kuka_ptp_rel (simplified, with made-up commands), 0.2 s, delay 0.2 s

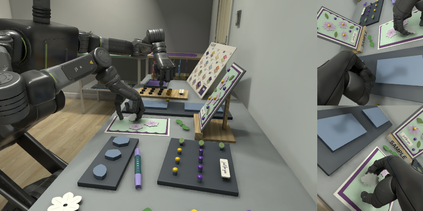R joints 81 41 -76 126 50 -80 57, 452 -78 20, -2 -3 -100, 90 42 -3, 35, tips 15 22 124, 24 72 125, 6 72 126, -10 40 66, -21 39 60. L joints 86 48 -65 109 80 -70 10, 514 127 93, 0 0 -100, -66 75 -1, 0, tips 21 -44 80, 17 -48 124, 7 -44 74, -10 -40 66, -22 -39 60. Torso joints 179. Base. Camera 763 -785 325, -26 91 -32, 96 28 3

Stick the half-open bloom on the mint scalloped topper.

R: PTP_REL {A1 0.20, A2 -0.07, A3 0.15, A4 0.13, A5 0.26, A6 -0.27, A7 0.08}
R: GRIP(34.6)
R: SET_thumb({thumb_x -0.1, thumb_y 1.2, thumb_z -0.2})
R: SET_index({index_x 0.6, index_y -1.9, index_z 0.2})
R: SET_middle({middle_x 0.0, middle_y -1.8, middle_z 0.2})
